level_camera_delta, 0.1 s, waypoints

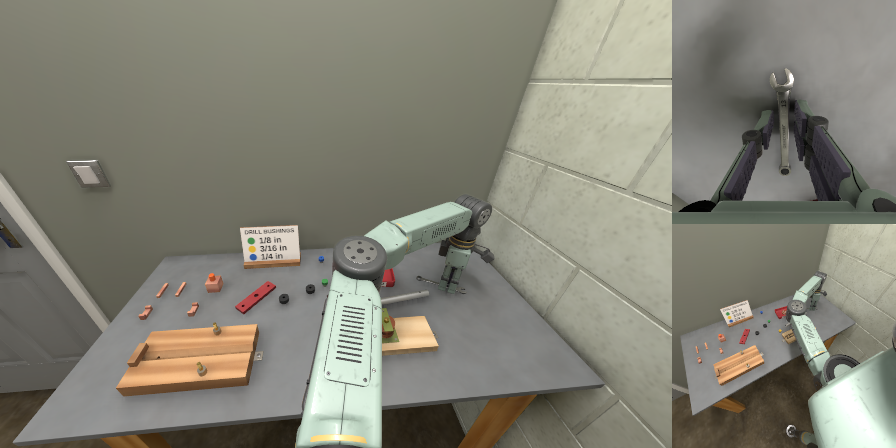R 340 530 540, 0 100 0, -43 0 -90, 24. Base. Camera 548, 0 51 86, 100 0 0

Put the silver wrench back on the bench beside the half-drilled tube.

R500478500501499499501 B500500500
